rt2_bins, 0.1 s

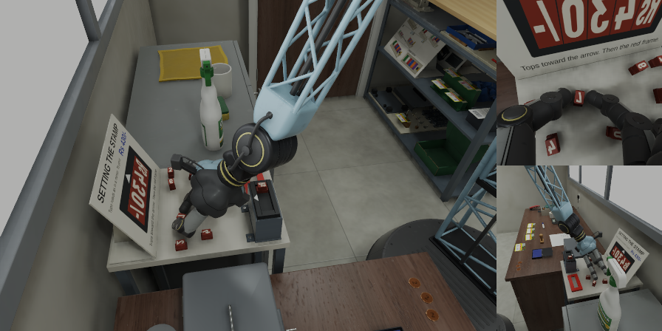R 869 -229 25, 50 -36 -79, -55 -84 3, 19, tips 0 -23 176, 30 124 157, 0 19 178, -30 121 160. Camera 931 253 598, -30 -67 -68, -91 41 -1

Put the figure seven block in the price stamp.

0 128 128 128 128 128 128 222 128 128 128 128 128 128 128 128 128 128 128 128
